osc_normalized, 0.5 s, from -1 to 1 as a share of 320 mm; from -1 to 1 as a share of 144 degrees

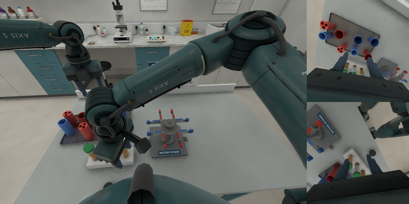R 277 77 157, -1 -1 -100, -94 33 0, 52. L 509 211 236, 0 0 -100, 22 -98 0, 57. Base. Camera 113 -6 521, 74 -5 -67, -7 -100 0

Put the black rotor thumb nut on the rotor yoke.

[-0.139, 0.187, -0.256, -0.001, 0.000, 0.175, 0.06, 0.000, 0.000, 0.000, 0.000, 0.000, 0.000, -0.03, 0.000, 0.000, 0.000]
